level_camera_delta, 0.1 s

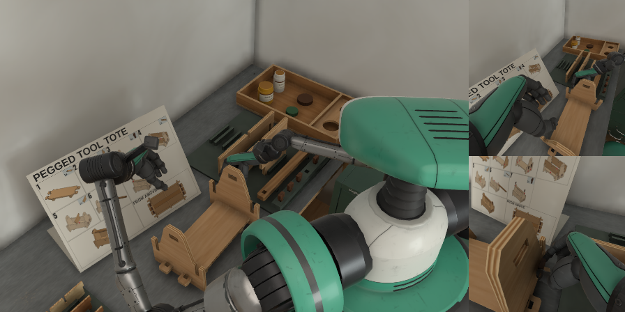R -14 1054 941, -30 84 -45, -82 2 57, 8, tips 18 31 124, 17 62 125, 6 45 63, -10 43 56, -22 42 51. L -165 814 758, 49 87 10, 22 -1 -98, 34, tips 15 -23 124, 21 -71 125, 4 -71 125, -12 -72 122, -27 -74 109. Base. Camera 1131, 0 70 71, 100 0 0

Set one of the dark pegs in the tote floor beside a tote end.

R499505499503500498492t502521493i502480492m500500500r500500500l500500500 L500500500500500500499t500500500i500500500m500500500r500500500l500501500 B500500500
